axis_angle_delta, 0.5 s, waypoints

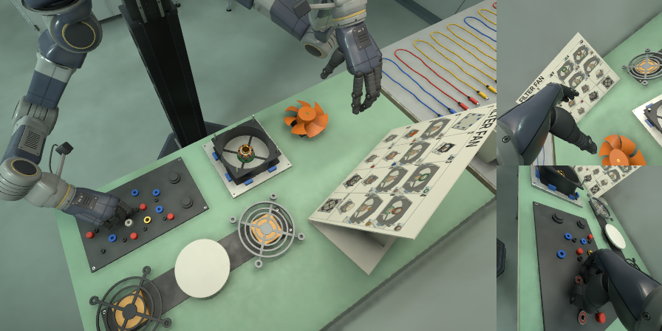R 418 -346 0, 0 0 -100, 64 77 0, 10, tips 17 29 106, 18 65 107, 6 43 74, -10 40 66, -22 39 60. L 527 243 241, 0 0 -100, -100 0 0, 96, tips 15 12 123, 21 -106 124, 4 -106 125, -13 -107 122, -28 -104 102. Base. Camera 785 -153 680, -40 24 -88, 51 86 0

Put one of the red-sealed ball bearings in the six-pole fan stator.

right position: 0.0 0.0 -0.2; rotation: -0.29 -0.96 0.05 0.1; gripper: 0.4; thumb: 0.0 0.2 0.0; index: 0.0 -0.4 0.0; middle: 0.0 0.0 0.1; ring: 0.0 0.0 0.0; little: 0.0 0.0 0.0
left position: 0.0 0.0 0.0
base: 0.0 0.0 0.0
